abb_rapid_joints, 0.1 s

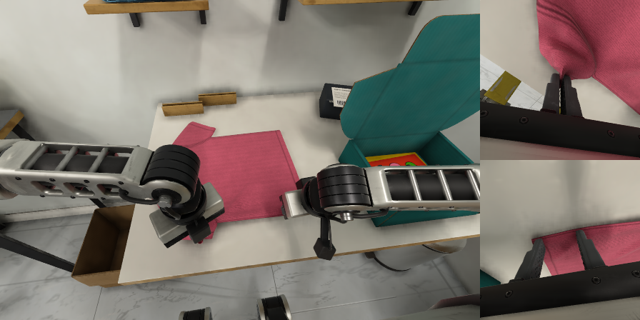R joints 50 56 -83 138 -145 86 -101, 321 -175 800, 34 0 -94, -5 100 -2, 47. L joints 73 27 -96 126 -110 88 127, 280 53 824, 0 0 -100, 45 -89 0, 4. Torso joints 377. Base. Head -8 50. Camera 116 -11 1246, 64 -9 -77, -14 -99 0
T_ROB_R: MoveAbsJ [49.9,56.0,-83.4,138.3,-144.6,85.5,-100.7], vmax, fine, tool0;
T_ROB_R: g_MoveTo 47.0;
T_ROB_L: MoveAbsJ [72.8,26.9,-95.6,125.7,-110.1,88.4,126.9], vmax, fine, tool0;
T_ROB_L: g_MoveTo 4.3;
Set_torso [377.1];
Set_base [0.0,0.0,0.0];
Set_head [-8.0,50.1];

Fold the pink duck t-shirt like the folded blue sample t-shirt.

T_ROB_R: MoveAbsJ [49.5,55.9,-83.7,138.0,-145.1,85.1,-100.7], vmax, fine, tool0;
T_ROB_L: g_MoveTo 6.4;
